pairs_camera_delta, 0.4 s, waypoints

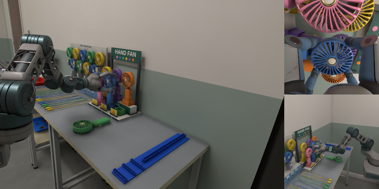R -207 -84 1100, 69 -12 71, 49 -64 -59, 88, tips 0 -52 157, 54 0 157, 0 54 157, -53 0 157. Base. Camera 464, 7 -95 -30

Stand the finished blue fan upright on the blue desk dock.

position x=-1 y=+24 z=+10 rotation rx=-1.2 ry=-0.4 rz=+0.8 grip=-15 thumb thumb_x=+0 thumb_y=+33 thumb_z=-10 index index_x=-51 index_y=+0 index_z=-20 middle middle_x=+0 middle_y=-51 middle_z=-20 ring ring_x=+51 ring_y=+0 ring_z=-21 | base forward=-1 left=+0 turn_left=+0.0
